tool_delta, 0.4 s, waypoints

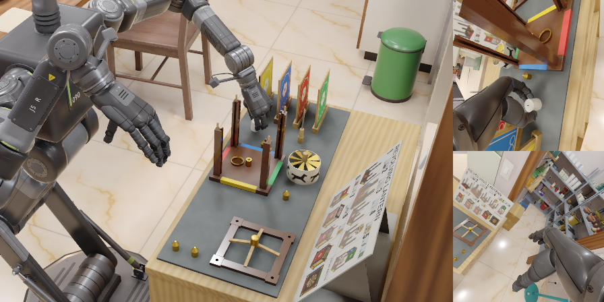R -143 753 912, 0 100 0, 94 0 -35, 96, tips 15 -12 123, 21 106 124, 4 106 125, -13 107 122, -28 104 102. L 136 1230 1624, 13 95 30, -47 -20 86, 25, tips 15 -27 125, 24 -68 125, 6 -66 126, -10 -40 59, -21 -41 53. Base. Camera 2119, 2 64 77, 100 -3 0

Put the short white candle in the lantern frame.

R500500500 L494505479500501500485t500492498i500504499m500504499r500499499l500499499 B500500500
